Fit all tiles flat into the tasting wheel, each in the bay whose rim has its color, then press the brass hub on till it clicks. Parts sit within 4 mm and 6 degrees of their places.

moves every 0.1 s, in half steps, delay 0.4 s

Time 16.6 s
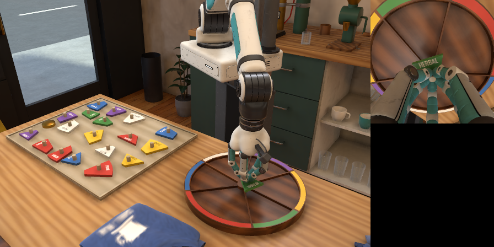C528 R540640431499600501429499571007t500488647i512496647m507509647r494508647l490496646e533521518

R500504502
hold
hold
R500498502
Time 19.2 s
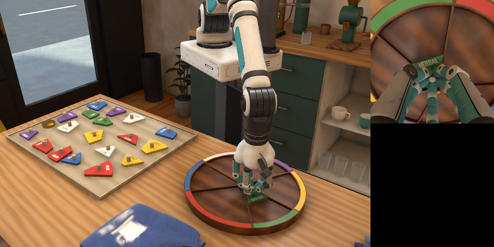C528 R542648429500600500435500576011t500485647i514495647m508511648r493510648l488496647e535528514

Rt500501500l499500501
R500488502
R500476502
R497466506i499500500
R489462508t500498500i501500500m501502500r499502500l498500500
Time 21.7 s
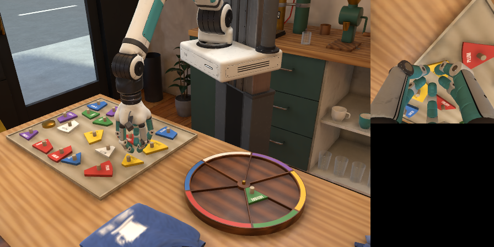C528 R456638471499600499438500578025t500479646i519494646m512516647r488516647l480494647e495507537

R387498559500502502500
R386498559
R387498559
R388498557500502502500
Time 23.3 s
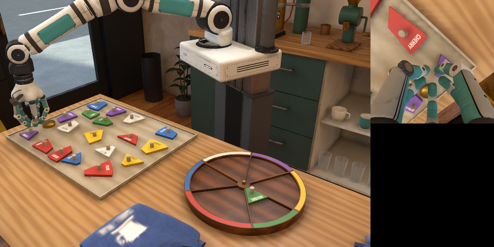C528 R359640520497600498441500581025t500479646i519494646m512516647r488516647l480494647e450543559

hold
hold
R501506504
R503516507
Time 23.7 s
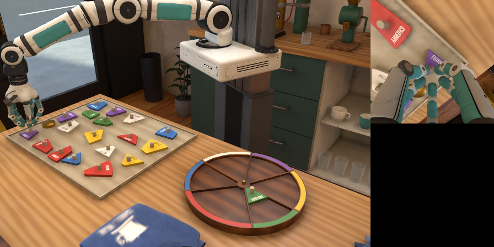C528 R354642522496600498441499581025t500479646i519494646m512516647r488516647l480494647e447551560

R503524507
R501528504
R502524502
R502518502
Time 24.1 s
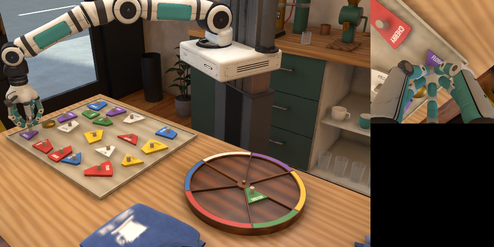C528 R354643523496600498441499581025t500479646i519494646m512516647r488516647l480494647e447551560

R504510503
R504504503t500501500i499501500m499499500r501498500l502501500
Rt500504500i496502500m497496500r503496500l505502500
R502498502
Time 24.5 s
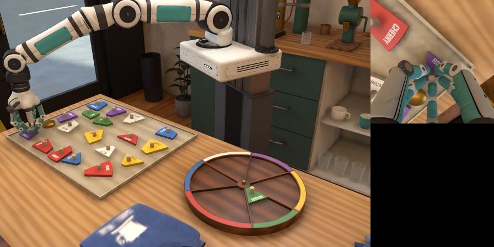C528 R354649523496600498441499581025t500479646i519494646m512516647r488516647l480494647e447554560

Rt500504501i495501500m496496500r503495500l506502500
Rt500504501i495501500m496496500r503495500l506502500
Rt500504500i495501500m496496500r503495500l506502500
Rt500506500i495502500m497495500r504495500l506502500
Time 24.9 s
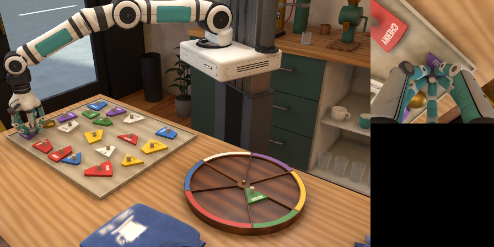C528 R354650523496600498441499581020t500482646i518495647m511515647r490514647l483495647e446555560

Ri499500499m499499499r504495499l502500499
Rt500505497i493502496m495493495r505493495l509503495
Rt500509493i486505490m491487490r509488489l515505489
R502496502t500513491i480506487m488483487r512483486l520506486
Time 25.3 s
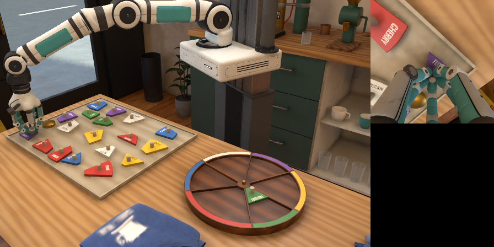C528 R354650523496600498441499581011t500486647i513496647m507511648r492510648l488496648e446555560

R502484502i481506488r511484487l519506487
R502472502r511485488
R506460501
R515456496500496500500
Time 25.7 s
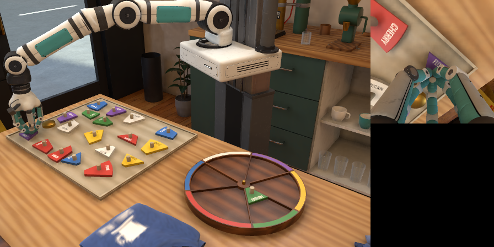C528 R354650523496600498441499581007t500487646i512496646m507510647r494509647l489497647e446555560

R532458489500486500500
R554466480502474500500
R580476470502462500500
R601486463502454498500
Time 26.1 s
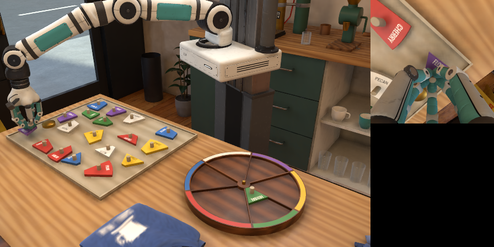C528 R354644523496600498441499581007t500488646i512496646m507509647r494508647l490497647e447551561

R612492457502450498500
R616496455502448498500
R618498456502446498500
R616498455502446498500
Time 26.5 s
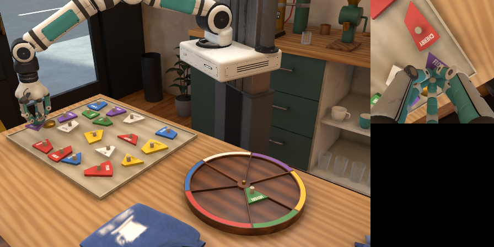C528 R368638517496600499424498565007t500488646i512496646m507509647r494508647l490497647e453535559

R616498455503446496500
R618498458501446496500
R618498458500446498500
R616496457500446498500
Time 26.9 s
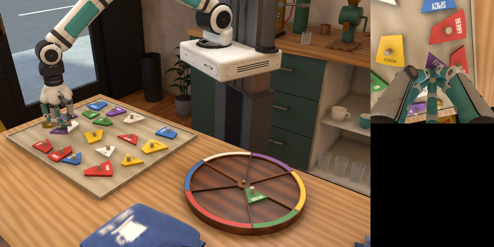C528 R393638507497600499405497530007t500488646i512496646m507509647r494508647l490497647e465519554

R616498455500446498500
R616498455501446496500i482507488l518505488
R616498455501446496500
R618498458500448498500
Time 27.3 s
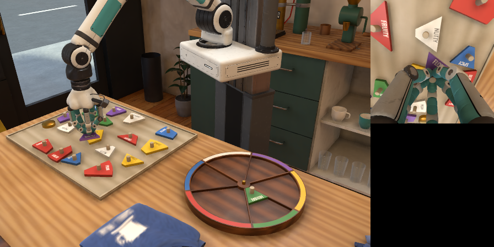C528 R419638497498600500401498489007t500488646i512496646m507509647r494508647l490497647e477510550

R618498458500448498500
R616496455500446498500
R616498455501446496500
R618498458501446496500
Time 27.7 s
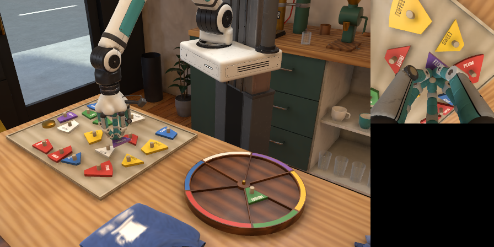C528 R444638487500600500413500450007t500488646i512496646m507509647r494508647l490497647e488504545

R616498457498446498500
R616496455498446498500
R618498456499448496500
R618498458499448496500
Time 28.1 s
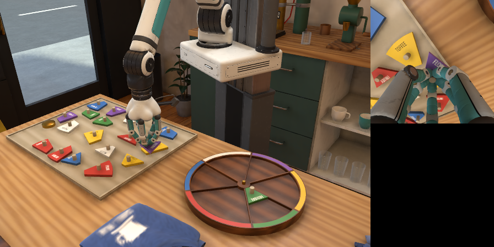C528 R470638477500600501440501420007t500488646i512496646m507509647r494508647l490497647e500502540

R616498457498446498500
R616498457498446498500
R616498455499446496500
R616500457499446496500
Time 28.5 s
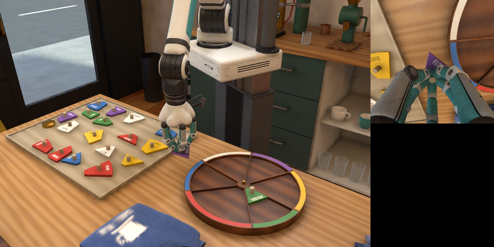C528 R496638466502600501477501403007t500488646i512496646m507509647r494508647l490497647e511502536

R612502459498448498500
R605506462498452498500
R586510469499462496500
R565514476498472498500
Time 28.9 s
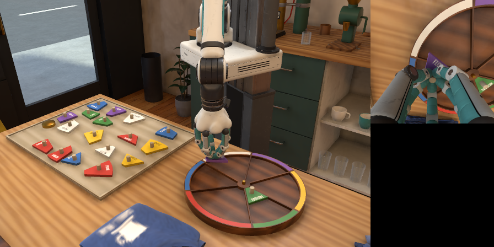C528 R521638456503600501518501402007t500488646i512496646m507509647r494508647l490497647e523505531

R536518487498482498500
R517520497498492498500
R506516501
R502512502
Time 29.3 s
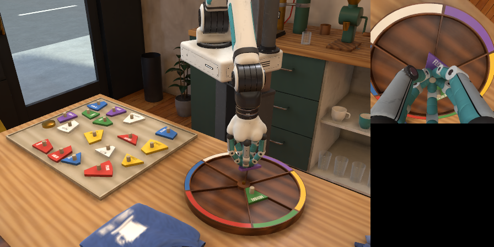C528 R542640448504600502549500413007t500488646i512496646m507509647r494508647l490497647e533510525

hold
hold
hold
R500498502500498500500
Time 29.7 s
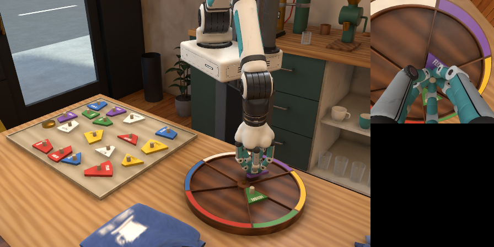C528 R546644447504600502554499416007t500488646i512496646m507509647r494508647l490497647e535514523

hold
R500500502t501512493l518504489
R500502500
R500506500
R500510502
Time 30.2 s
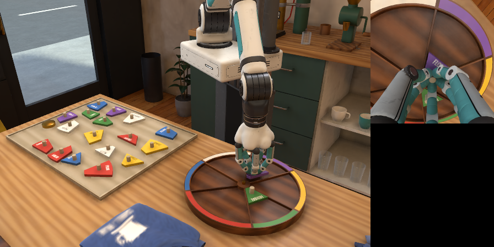C528 R546645446504600502554499416007t500488646i512496646m507509647r494508647l490497647e535514522

R498510502
R498508500
R498504500
R496502499
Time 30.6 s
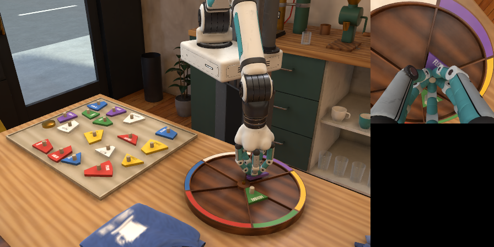C528 R546646446504600502554499416007t500488646i512496646m506509647r494508647l490496647e535515522

hold
hold
R500498502
hold
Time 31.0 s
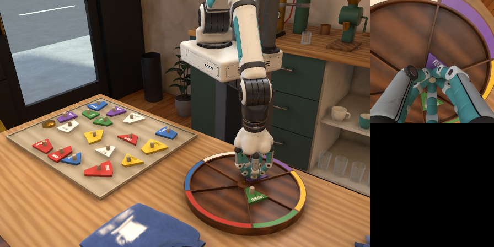C528 R545648446504600502554499416007t500488646i512496646m506509647r494508647l490496647e535517521

Rt501512493i481506488r512486489
hold
hold
R498498502
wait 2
Rt500506497i490503495m495491495r506493495l509503495
Rt500499500i499500500m499500500r501500500l501500500
Ri501500500m500501500r500501500l499500500
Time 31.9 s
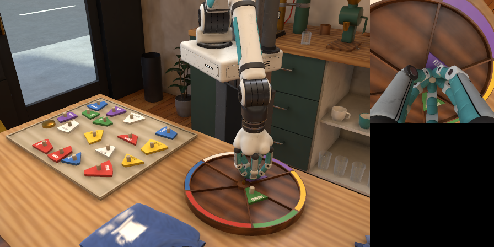C528 R545648446504600502554499416007t500488646i512496646m507509647r494508647l490496647e535517520

Rr500501500
Rt500500499i500500499m500500499r499500499l499500499
Rt500499499i500500499m500500499r499501499
Rt500497499i502499499m501502499r498502499l497499499
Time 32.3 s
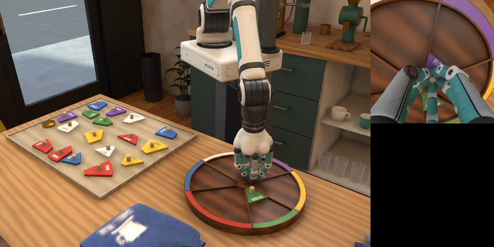C528 R545648445504600502554499416009t500486647i513495647m507510647r493509647l489496647e535517520

Rt500497500l498499500
Rt500499500r499501500
hold
R501492504i499500500m501501500r499502500l498499500
R501480504
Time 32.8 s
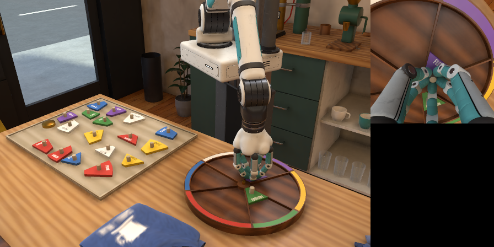C528 R545648445504600502554499416012t500485646i515495647m508512647r492511646l488496646e535517520

R499470504t500500501l498500500
R495462505l499500500
R483464518t500496500i504499500m502503500r497503500l496499500
R466468533t500496500
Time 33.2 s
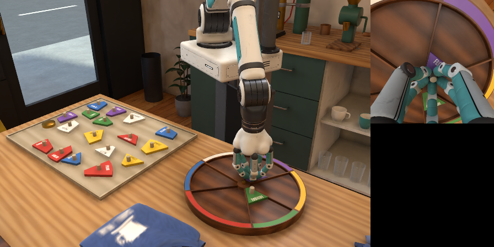C528 R545648446504600502554499416015t500484646i516494646m509513646r491512646l486495647e535517521

R447478552
R430484570500500502500
R416492584
R411496589
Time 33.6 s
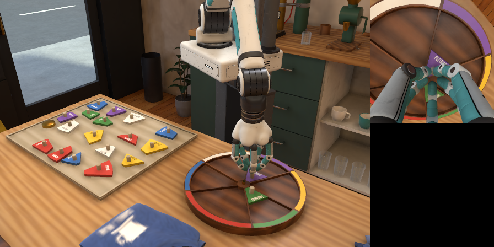C528 R543641447504600501554499416018t500483647i516494646m510514646r490514646l484495646e534512524

R409498591
R409498593
R409498593
R407498593502500502500
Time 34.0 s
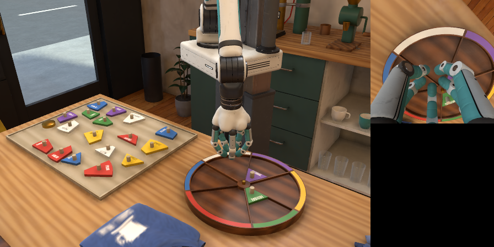C528 R529638461504600501554499416024t500480647i519494646m512516646r488516646l481494646e527502533

R407500593
R409500591499500504500
R409498591
R407498593
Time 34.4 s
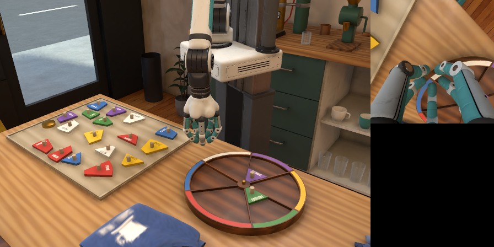C528 R509637481504600501554498416024t500480647i520494646m512516646r488516646l481494646e518495543

R407498593
R407498593
R407498591
R407498593501500504500
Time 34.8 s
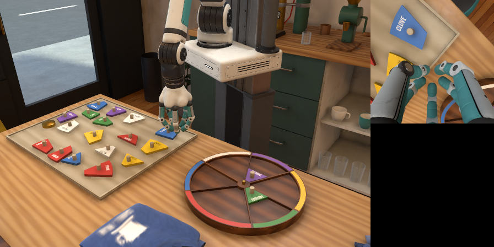C528 R488638501503600500554499416024t500480647i520494646m512516646r488516646l481494646e510490553

R405500592
R405500592
R405500590
R407502591500502502500
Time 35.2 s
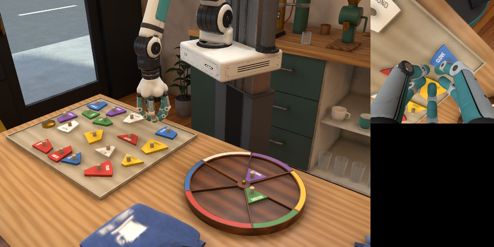C528 R468638521503600500554499416025t500480647i520494646m512516646r488516646l481494646e502489562

R409506591
R409508589502500502500
R419510576
R438512561502500502500
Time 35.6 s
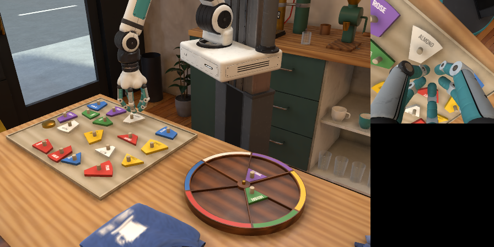C528 R448638540502600500554499416025t500480647i520494646m512516646r488516646l481494646e493489570

R459510540
R477508521
R490506511
R497500504500500502500
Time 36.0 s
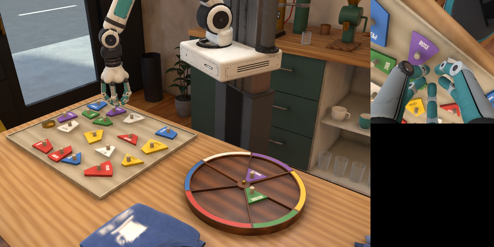C528 R429640559501600500554499416025t500480647i520494646m512516646r488516646l481494646e483493578

hold
hold
hold
hold
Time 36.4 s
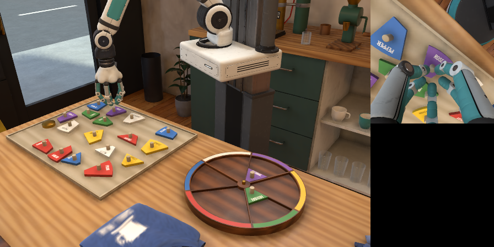C528 R423642565501600500554500416025t500480647i520494646m512516646r488516646l481494646e478495580

hold
R502500500
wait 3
R502506502
R504514503
R504522503
